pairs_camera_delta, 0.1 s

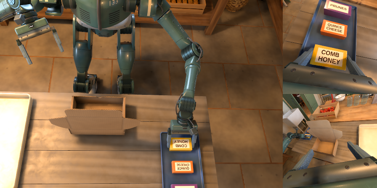R -351 -143 968, 36 90 24, -90 40 -17, 110. L 177 229 1190, -6 88 46, -100 -2 -8, 99. Base. Camera 1176, 9 -43 -90

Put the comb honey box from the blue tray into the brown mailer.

R: position x=+0 y=+0 z=+0 | L: position x=+0 y=-24 z=-35 rotation rx=-0.2 ry=+0.0 rz=+0.0 grip=-4
